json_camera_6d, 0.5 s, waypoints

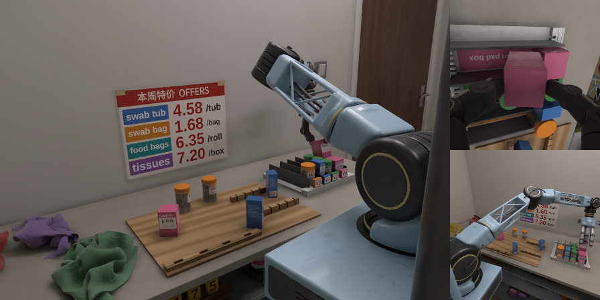R 384 -43 1349, 23 97 -2, 51 -14 -85, 44, tips 0 -35 176, 30 95 176, 0 32 178, -30 95 176. Camera 499, -4 -96 -28
{"arm": {"position": [0.384, -0.043, 1.349], "rotation": [0.828, -0.188, 0.528, 0.510, -0.135, -0.849], "gripper": 0.044, "thumb": [0.000, -0.035, 0.176], "index": [0.030, 0.095, 0.176], "middle": [0.000, 0.032, 0.178], "ring": [-0.030, 0.095, 0.176]}}

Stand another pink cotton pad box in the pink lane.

{"arm": {"position": [0.384, -0.023, 1.354], "rotation": [0.827, -0.181, 0.532, 0.512, -0.146, -0.846], "gripper": 0.030, "thumb": [0.000, -0.026, 0.174], "index": [0.030, 0.094, 0.177], "middle": [0.000, 0.021, 0.175], "ring": [-0.030, 0.095, 0.176]}}
